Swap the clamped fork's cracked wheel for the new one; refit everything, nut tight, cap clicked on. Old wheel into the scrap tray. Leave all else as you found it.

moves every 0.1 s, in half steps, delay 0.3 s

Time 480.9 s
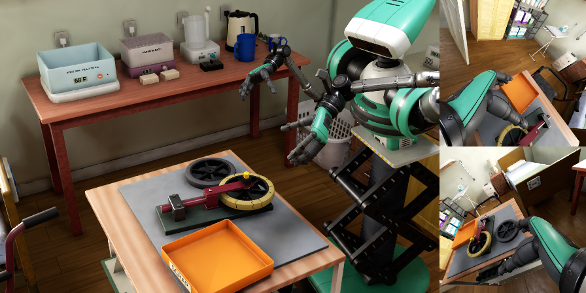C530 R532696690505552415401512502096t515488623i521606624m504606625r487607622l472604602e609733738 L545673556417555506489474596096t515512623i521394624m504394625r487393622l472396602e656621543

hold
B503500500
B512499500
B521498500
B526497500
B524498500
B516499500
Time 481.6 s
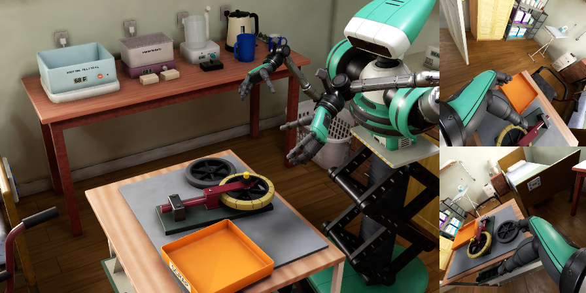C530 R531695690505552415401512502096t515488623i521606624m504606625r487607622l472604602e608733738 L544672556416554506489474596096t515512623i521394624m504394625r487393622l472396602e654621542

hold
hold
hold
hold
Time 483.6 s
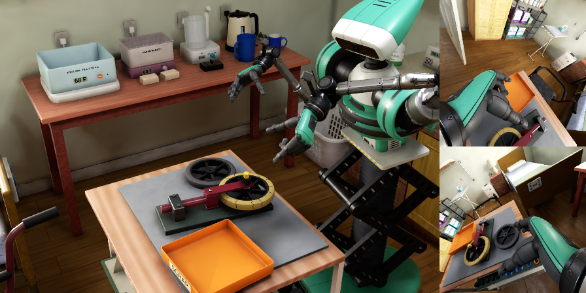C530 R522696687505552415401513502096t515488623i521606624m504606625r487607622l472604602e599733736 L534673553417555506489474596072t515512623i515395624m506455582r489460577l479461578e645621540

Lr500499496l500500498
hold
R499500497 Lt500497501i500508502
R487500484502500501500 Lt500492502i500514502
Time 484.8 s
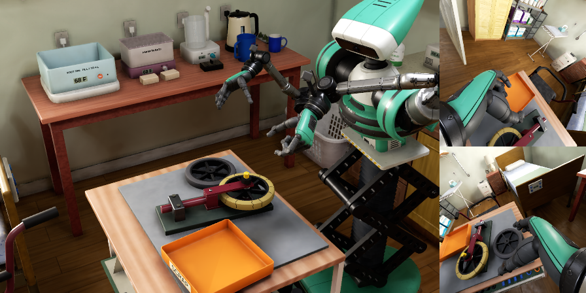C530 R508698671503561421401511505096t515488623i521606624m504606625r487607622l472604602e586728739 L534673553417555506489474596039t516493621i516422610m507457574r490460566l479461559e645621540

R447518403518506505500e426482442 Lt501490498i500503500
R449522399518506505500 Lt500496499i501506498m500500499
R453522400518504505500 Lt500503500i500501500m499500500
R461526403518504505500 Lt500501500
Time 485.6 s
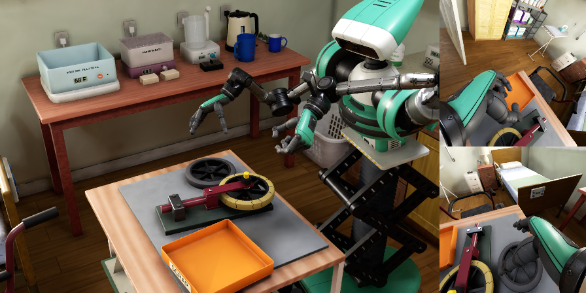C530 R487707633495579439401503512096t515488623i521606624m504606625r487607622l472604602e556719718 L534673553417555506489474596018t517478607i517433607m506457574r490460566l479461559e645621540

Lr500500501
hold
hold
hold
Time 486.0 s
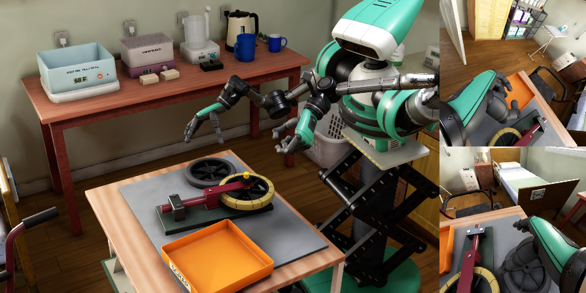C530 R483710625492582443401500513096t515488623i521606624m504606625r487607622l472604602e552717709 L534673553417555506489474596013t518473606i518433607m507457574r490460566l479461560e645621540

L503502499504498501500
L505506496512498500500
L508510496523496501500e515512491
L511514495532494502500e522514488
L512516496541490503500e526520486
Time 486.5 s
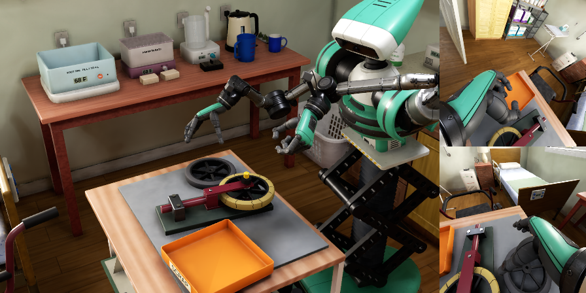C530 R483709625492582443401500513096t515488623i521606624m504606625r487607622l472604602e552717709 L535673553416555506489472595015t518474606i517432607m507457574r490460566l479461560e645621540

L513520499552490505500e532530480
L511520505562488507500e534538477
R501498498 L507512512572488511500e538544475
L505506518581486515500e538554472
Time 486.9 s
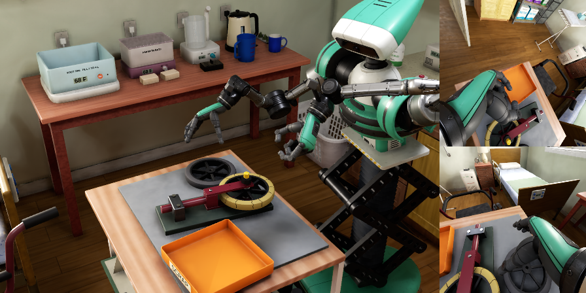C530 R483710625492582443401500513096t515488623i521606624m504606625r487607622l472604602e552717709 L537676553415550515485449585015t518474606i517432607m507457574r490460566l479461560e649624537

L499496523589484518500e538562472
L494484527597484520500e533570471
L489470528604484523500e528580473
L482454524612482526500e523590472
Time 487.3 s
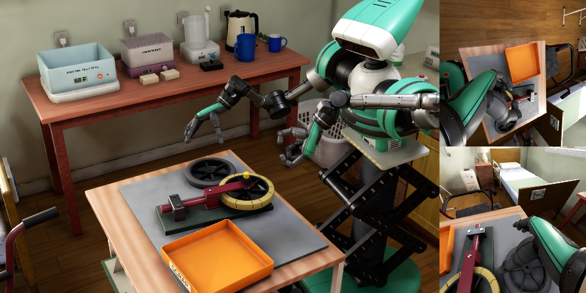C530 R484709625492582443401500513096t515488623i521606624m504606625r487607622l472604602e552717709 L538678556409530529485412545015t518474606i517432607m507457574r490460566l478461560e657633532

L476446515618480525500e512594474
L472438503623480524500e500598478
L468440491628480520500
L463448480630480514500
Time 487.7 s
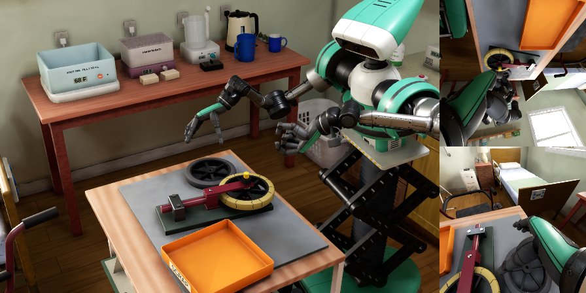C530 R484710625492582443401500513096t515488623i521606624m504606625r487607622l472604602e552717709 L535670561403492524500404471015t518474606i517432607m507457574r490460566l478461560e662648527

L456464476630482506500e461604491
L449488479631484497500e447594496
L441512492629486486500
L434542514623492473500
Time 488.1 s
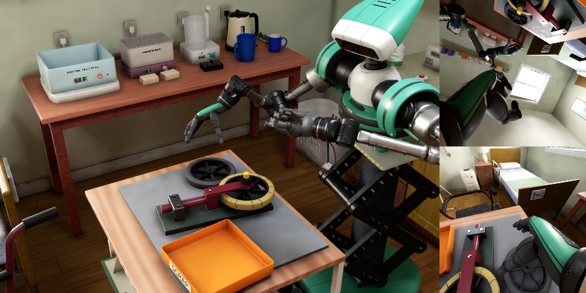C530 R484709625492582443401500513096t515488623i521606624m504606625r487607622l472604602e552717709 L528658558404473491519465408015t518474606i517432607m507457574r490460566l478461560e660669523

L429558539615498463500e412576517
L429578571607502453500
L435590603599504441500
L447596621585504432500
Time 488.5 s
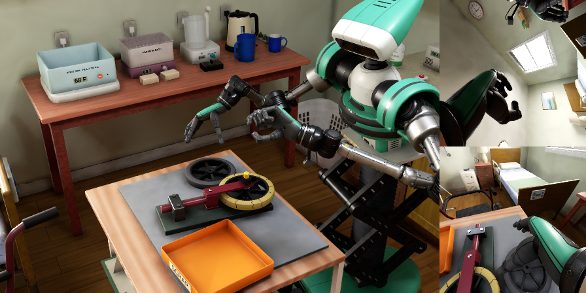C530 R484709625492582443401500514096t515488623i521606624m504606625r487607622l472604602e552717709 L515663556405505470529546416015t518474606i517432607m507457574r490460566l478461560e648687523

L466590621566502429500
L484580604546500430500
L500566584531496434500
L509554563520492441500
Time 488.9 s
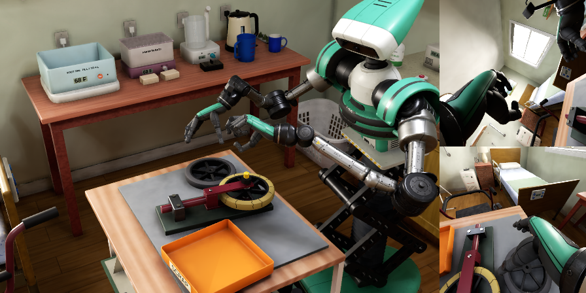C530 R484710625492582443401500514096t515488623i521606624m504606625r487607622l472604602e552717709 L503684578419558493555572457015t518474606i517432607m507457574r490460566l478461560e627698528

L517544547511490447500
L522536536503490452500e448496528
L525528528501490455500e454494527
L526522522499490461500e459492526
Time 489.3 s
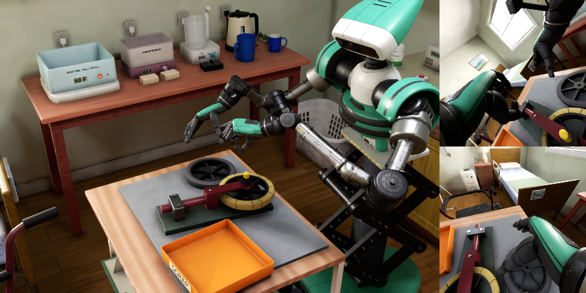C530 R484710625492582443401500514096t515488623i521606624m504606625r487607622l472604602e552717709 L504698595452588506584548473015t518474606i517432607m507457574r490460566l478461560e611699535

L525514516496490466500e466488523
L526512515495492471500e472490520
L523508513495494475500e476492518
L519506510497496479500
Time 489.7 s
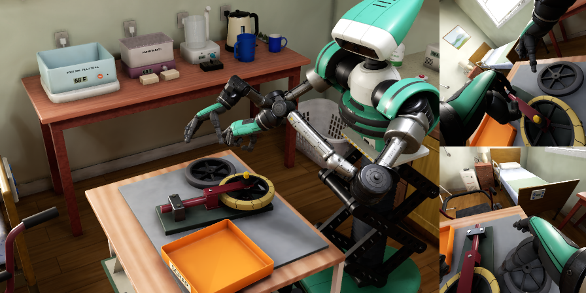C530 R483709625492582443401500514096t515488623i521606624m504606625r487607622l472604602e552717709 L510704601480598504596521480015t518474606i517432607m507457574r490460566l478461560e602698541

L516504508498496484500
L511500505497498491500
L506500502
L503500499499500497500
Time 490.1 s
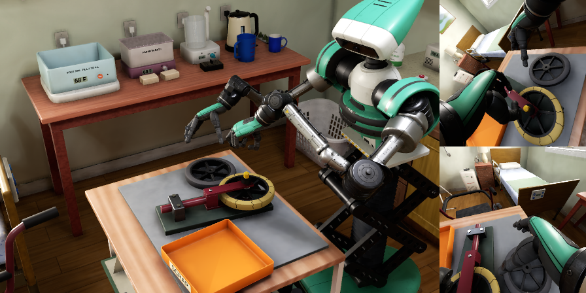C530 R484710625492582443401500513096t515488623i521606624m504606625r487607622l472604602e552717709 L515706603497600501598503483015t518474606i517432607m507457574r490460566l478461560e597696545

hold
L500498500
hold
hold
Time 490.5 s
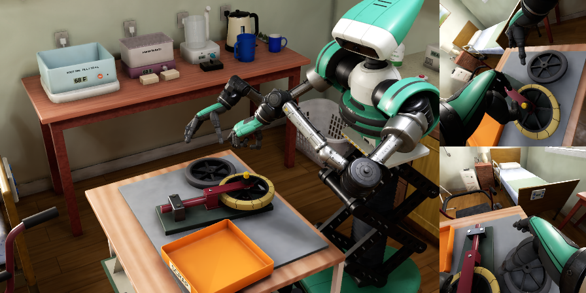C530 R484710625492582443401500513096t515488623i521606624m504606625r487607622l472604602e552717709 L517706603500600500599500484015t518474606i517432607m507457574r490460566l478461560e595695545

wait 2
Ri501500500r500487501l500497502
Ri502500500m501500500r500460494l502476507
Rm502500500r502439468l506444494
Ri502500500m502500500r503448451l507438465
Rr502474452l505460454
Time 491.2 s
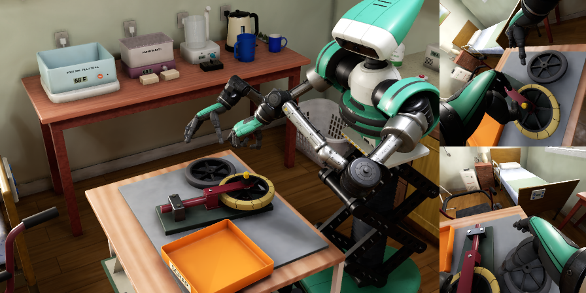C530 R484710625492582443401500513096t515488623i521606624m504606625r487604622l472604602e552717709 L517706603500600500599500484015t518474606i517432607m507457574r490460566l478461560e595695546

Rr501495473l502489463
Rr500500490l500500487
Rt500501500i500497501m500499500r500500497l500502494
Rt500506501i500490501m500493500 L502512497
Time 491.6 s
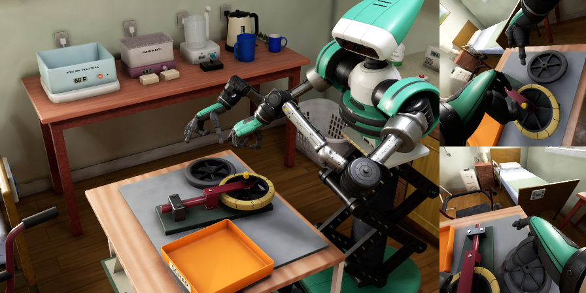C530 R484710625492582443401500513096t515488623i524605624m506606625r490540577l479538576e552717709 L517706603500600500599500484015t518474606i517432607m507457574r490460566l478461560e595695546

Rt500511501i500485501m500488500 L503530492
Rt500515501i500488500m500488500 L503548488
Rt500513501i500490500m500488500 L504556486
Rt500512500i500489500m500488500 L505560484
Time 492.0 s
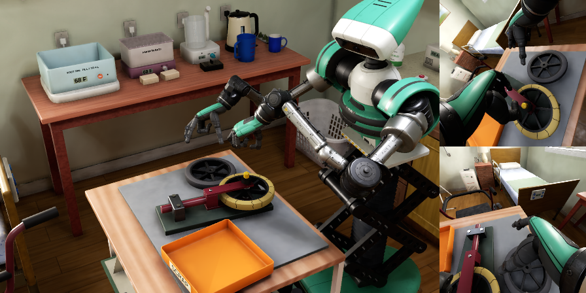C530 R484710625492582443401500513096t515490623i524602625m506605625r490540566l478539560e552717709 L517707603500600500599500484015t518474606i517432607m507457574r490460566l478461560e596696545

Rt500512500i500489500m500488500 L505558484
Rt500502500i500501500m500496500 L502550489
Rt500513499i499495499m500494499r500500499l501500499 L502542494
Rt500501500i500497500m500497500r501500500l501500500 L501536498
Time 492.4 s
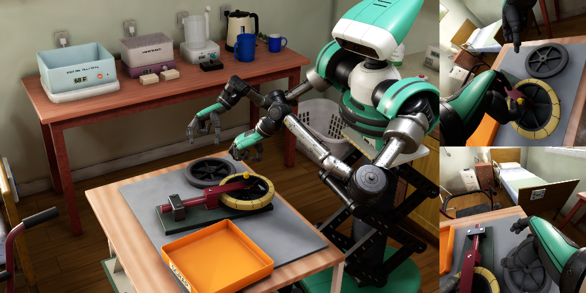C530 R484710625492582443401500513066t515506625i524586626m506589625r490540566l478539559e552717709 L517718600500600500599500484015t518474606i517432607m507457574r490460566l478461560e601701543

Rt500503500m500495500 L503530499
Rt501508499i500495500m500495500 L500520500
Rt500499500i500499500m501500500r499500500
Rt500499500i500501500m501500500r499500500
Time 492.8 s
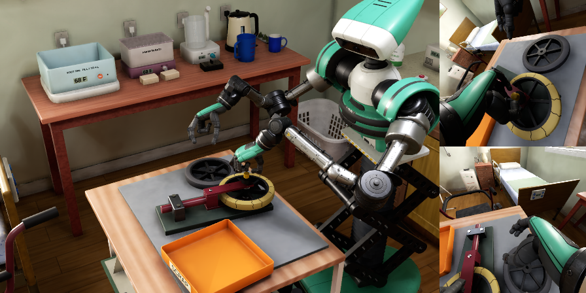C530 R484710625492582443401500513048t515517624i523579625m506580625r490540565l479539559e552717709 L518727599500600500599500484015t518474606i517432607m507457574r490460566l478461560e605704543

Ri500502500m500501500
Rt500499500
hold
hold
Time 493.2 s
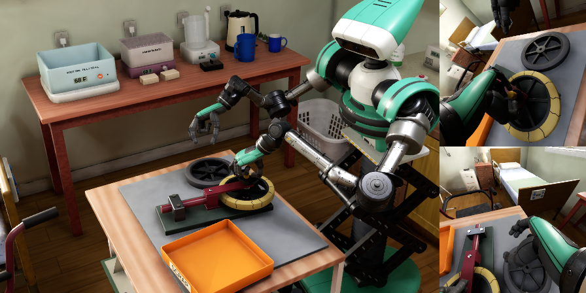C530 R484710625492582443401500513046t515517624i524577625m507578625r490540566l479539559e552717709 L518730599500600500599500484015t518474606i517432607m507457574r490460566l478461560e605705543

Lt500498500
Lt500495499i501504499m500500499r500500499l500500499
Lt500498500i500502501m499500500r499500500l501500500
Lt500495498i501505498m500500499r500500499l500500499
Lt500502501i500500501
Lt500498500i500504500m500500501r500500501l500501500
Lt500498501r500500501l500500501
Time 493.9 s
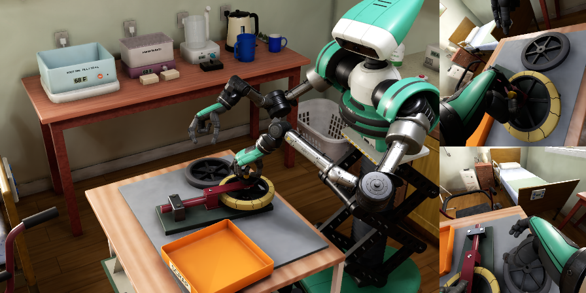C530 R484710625492582443401500513047t515516624i523578625m506578625r490540566l479539559e552717709 L518730599500600500599500484009t518470605i518436607m506457573r490460566l479461559e605705543

Li500504500
Lt500496500i500499500
L503498499i500499500
Lt500496498i501506498m500499500r500500499l501500499
Lt501489494i503515493m500500497r500500497l501500497
L500500500t502482489i504521487
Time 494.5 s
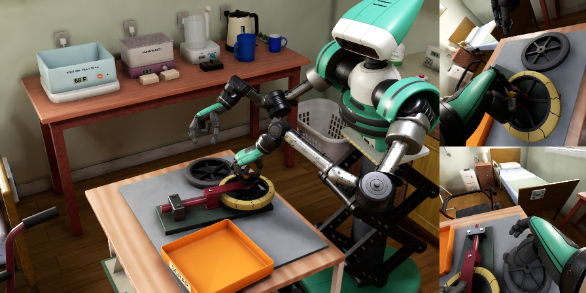C530 R483710625492582443401500513047t515516624i523578625m506578625r490540566l479539559e552717709 L518730599500600500599500484006t518468607i518437608m506457574r490460566l478461560e605705543

Lt502481488i504521486m500500497r500500497l501500497
L502496501t503480488i504521486m500500497r500500497l501500497
L502490501m500500497r500500497
L502484501i504522486m500500497r500500497l500500498
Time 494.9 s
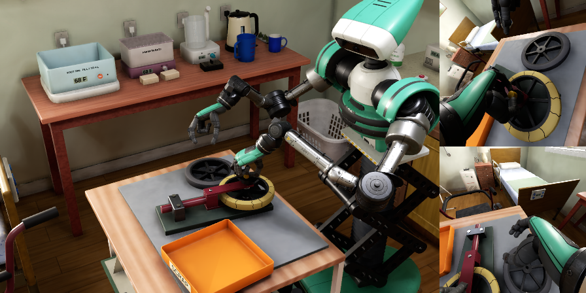C530 R483710625492582443401500513047t515516624i523578625m506578625r490540566l479539559e552717709 L518730599500600500599500484003t518466606i519439608m506457572r490460564l479461557e605705543

L501476498m500500497r500500497l500500498
L502470501
L502464501t503480486i505522484m500500497r500499498l500499498
L503478502
